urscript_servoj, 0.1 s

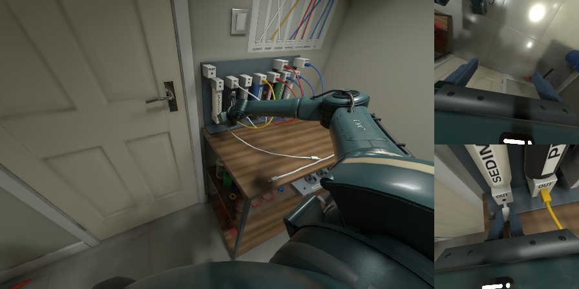R joints 96 63 -111 83 -123 36 53, 640 -449 85, 74 -13 -67, -18 -98 -1, 13. L joints 153 89 -127 125 -73 110 -142, 301 378 210, 0 0 -100, 1 100 0, 110. Torso joints 318. Base. Head -34 38. Camera 101 -48 459, 65 -44 -61, -56 -83 0
servoj([1.6726, 1.1010, -1.9411, 1.4502, -2.1449, 0.6276, 0.9216]) # right
rq_move(224) # right
servoj([2.6735, 1.5521, -2.2186, 2.1804, -1.2811, 1.9244, -2.4736]) # left
rq_move(0) # left
set_torso([0.318])
set_base([0.000, 0.000, 0.0000])
set_head([-0.5915, 0.6621])

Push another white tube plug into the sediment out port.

servoj([1.6657, 1.0921, -1.9408, 1.4382, -2.1440, 0.6218, 0.9220]) # right
rq_move(254) # right
